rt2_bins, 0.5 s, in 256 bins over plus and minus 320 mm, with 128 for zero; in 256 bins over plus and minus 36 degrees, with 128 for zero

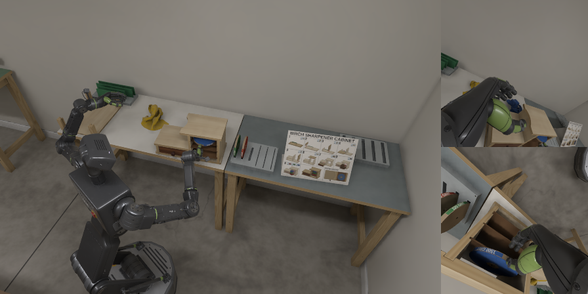R 655 30 167, 83 55 -6, -5 -2 -100, 20, tips 15 29 125, 23 64 125, 6 64 125, -10 40 66, -22 39 60. L 400 409 459, 67 -69 -26, -72 -70 -1, 60, tips 15 -10 124, 21 -85 126, 4 -84 126, -13 -85 122, -28 -87 109. Base. Camera -190 -994 1528, 49 50 -71, 72 -70 1

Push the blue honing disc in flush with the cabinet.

0 134 132 128 129 129 128 203 128 128 128 128 128 128 128 128 128 128 128 128 128 128 128 128 128 128 128 128 128 96 128 128 128 128 128 128 128 128 128 128 128 128 128 128 128 128 128 128
